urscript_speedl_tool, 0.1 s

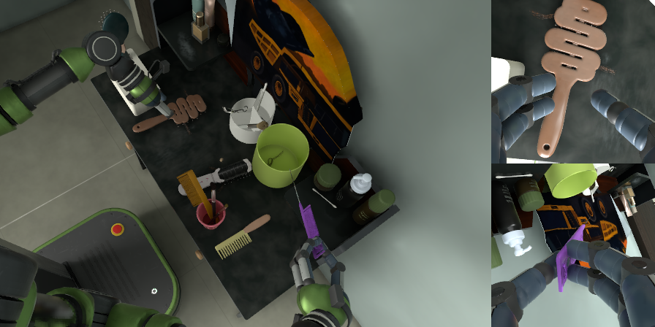R 184 730 137, 2 41 91, -95 -29 15, 0, tips 0 -12 147, 12 2 145, -12 0 143. L -141 937 538, 30 94 17, 63 -7 -77, 31, tips 0 24 145, 12 -23 146, -12 -23 147. Base. Camera 1030, 7 92 38, 100 -8 0

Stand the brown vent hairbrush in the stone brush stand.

speedl(in_tool([-0.001, -0.003, 0.005, 0.00, 0.00, 0.00]), a=5) # right
rq_move(255) # right
set_thumb([0.000, 0.000, 0.000]) # right
set_index([0.000, 0.000, 0.000]) # right
set_middle([0.000, 0.000, 0.000]) # right
speedl(in_tool([0.000, 0.000, 0.000, 0.10, -0.54, 0.38]), a=5) # left
rq_move(194) # left
set_thumb([0.000, 0.000, 0.000]) # left
set_index([0.000, 0.000, 0.000]) # left
set_middle([0.000, 0.000, 0.000]) # left
set_base([0.000, 0.000, 0.00])
